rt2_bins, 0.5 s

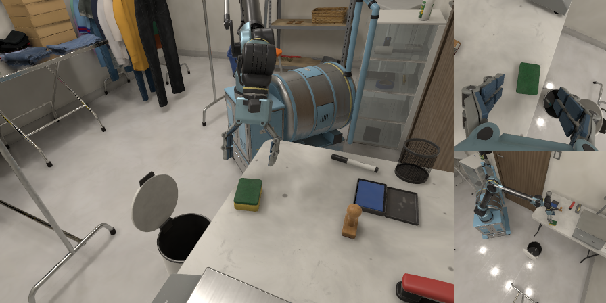R 604 855 849, 27 35 -90, 80 -60 1, 108. Camera 809 1402 1295, -21 -79 -58, -95 31 -8

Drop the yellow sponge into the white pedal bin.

0 126 132 125 128 128 128 26
